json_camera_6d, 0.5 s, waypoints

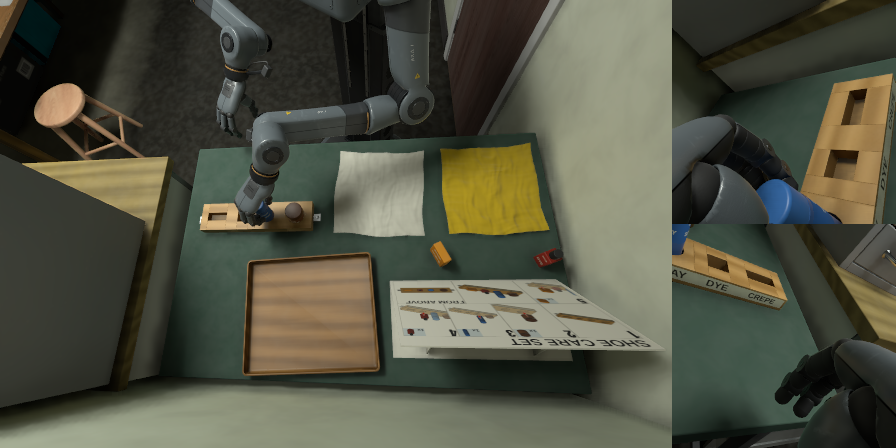R -275 -306 935, 13 33 93, -63 75 -18, 64, tips 16 6 124, 27 87 125, 6 87 124, -16 87 121. L -202 -43 820, 11 31 94, 72 -68 14, 33, tips 16 -20 124, 26 -70 125, 6 -69 125, -14 -63 121. Base. Camera 827, -12 -32 -94
{"right": {"position": [-0.275, -0.306, 0.935], "rotation": [0.762, 0.570, -0.309, -0.635, 0.751, -0.180], "gripper": 0.064, "thumb": [0.016, 0.006, 0.124], "index": [0.027, 0.087, 0.125], "middle": [0.006, 0.087, 0.124], "ring": [-0.016, 0.087, 0.121]}, "left": {"position": [-0.202, -0.043, 0.820], "rotation": [-0.690, -0.659, 0.300, 0.715, -0.684, 0.145], "gripper": 0.033, "thumb": [0.016, -0.020, 0.124], "index": [0.026, -0.070, 0.125], "middle": [0.006, -0.069, 0.125], "ring": [-0.014, -0.063, 0.121]}, "base": [0.000, 0.000, 0.000]}

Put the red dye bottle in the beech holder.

{"right": {"position": [-0.275, -0.306, 0.935], "rotation": [0.762, 0.570, -0.309, -0.635, 0.751, -0.180], "gripper": 0.064, "thumb": [0.017, 0.007, 0.124], "index": [0.028, 0.087, 0.125], "middle": [0.006, 0.087, 0.124], "ring": [-0.016, 0.087, 0.121]}, "left": {"position": [-0.196, -0.056, 0.774], "rotation": [-0.702, -0.647, 0.298, 0.703, -0.697, 0.142], "gripper": 0.048, "thumb": [0.016, -0.014, 0.123], "index": [0.027, -0.080, 0.125], "middle": [0.006, -0.079, 0.125], "ring": [-0.015, -0.079, 0.121]}, "base": [0.000, 0.000, 0.000]}
